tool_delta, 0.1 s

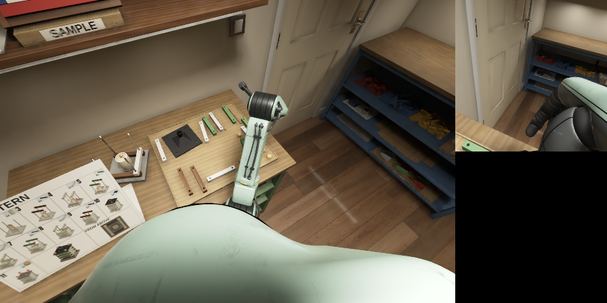R 140 560 549, -22 91 36, 85 0 53, 12, tips 19 34 149, 21 78 150, 8 52 90, -14 48 80. Base. Camera 774, 0 83 55, 100 0 0

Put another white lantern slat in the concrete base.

R492500518500500500499t500500500i500500500m500500499r500500499 B500500500
